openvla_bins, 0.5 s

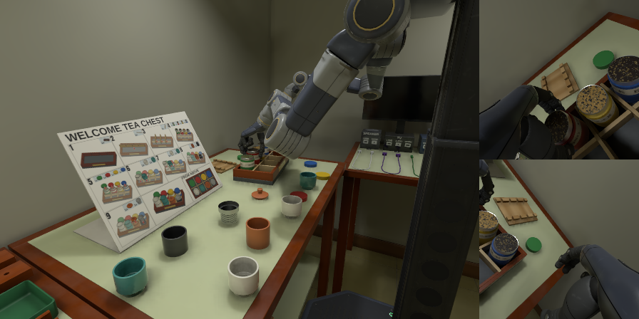R 170 -166 1224, 3 95 30, -99 -1 13, 67, tips 15 6 124, 24 88 125, 6 88 125, -10 40 66, -21 39 59. L 54 -25 1023, 3 95 30, 87 13 -48, 46, tips 14 -15 124, 24 -76 125, 6 -77 125, -10 -43 56, -22 -42 51. Base. Camera 368, -3 -95 -30

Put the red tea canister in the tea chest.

128 128 128 128 128 128 179 128 128 128 128 128 128 128 128 128 128 128 128 128 128 128 128 134 130 128 128 128 88 127 145 132 129 119 130 128 119 131 128 128 128 128 128 128 128 128 128
